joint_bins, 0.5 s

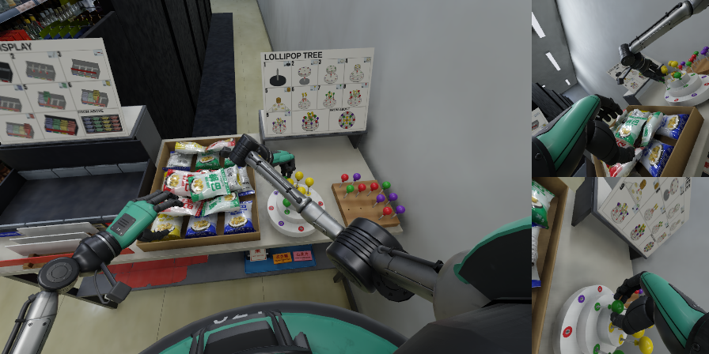R joints 29 0 -33 72 -28 -102 59, 498 -163 127, -26 -30 -92, 74 -68 2, 22, tips 15 28 124, 24 64 125, 6 65 125, -10 43 56, -22 42 51. L joints -26 23 4 121 75 -39 -58, 388 161 187, 43 -36 -82, -62 54 -57, 64, tips 15 -7 124, 21 -86 125, 4 -86 125, -12 -87 121, -27 -89 109. Torso joints 427. Base. Camera 77 -16 676, 62 -13 -77, -21 -98 0

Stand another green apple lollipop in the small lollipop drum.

128 128 128 127 128 128 128 84 128 124 128 128 132 128 128 133 128 128 128 131 128 127 131 128 128 128 128 128 128 128 168 128 128 128 128 128 128 128 128 128 128 128 128 128 128 128 128 128 128 128
